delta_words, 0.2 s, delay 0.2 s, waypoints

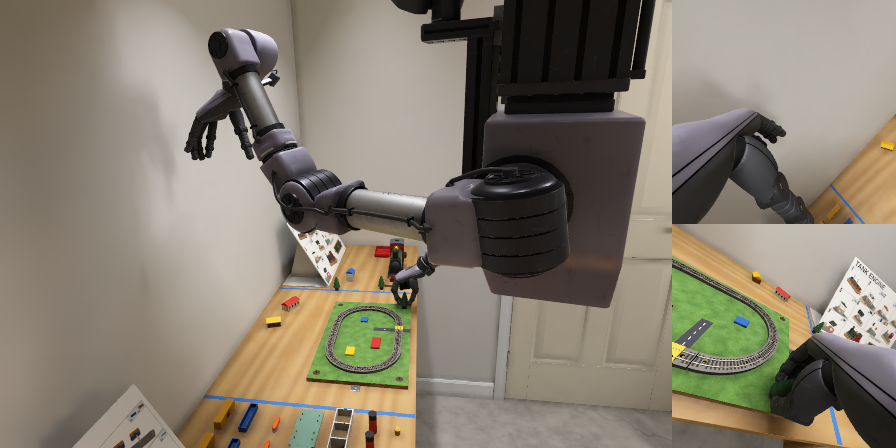R 201 705 1308, -6 100 -4, -90 -4 44, 20, tips 14 29 124, 22 64 126, 5 64 125, -12 42 58, -28 40 52. L -243 121 917, 0 100 0, 92 0 -39, 96, tips 15 12 123, 26 -105 124, 5 -106 125, -16 -106 122, -40 -102 103. Base. Camera 1606, -2 30 95, 100 5 0

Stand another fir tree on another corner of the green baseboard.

R up 3 tipaway 0 open 15t500492500i501509499m500507500r500499507l500498505 L right 0 B500500500
